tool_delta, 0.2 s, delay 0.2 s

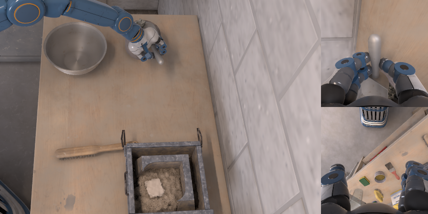R -331 937 233, 0 100 0, 64 0 77, 115, tips 0 -72 116, 15 70 117, -15 70 117. L 113 1136 891, 60 79 11, -71 59 -39, 11, tips 0 19 115, 15 -15 117, -15 -14 116. Camera 2134, 10 86 50, 99 -12 0

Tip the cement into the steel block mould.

R500500500 L509505506501482513489t500483489i500517489m500513492
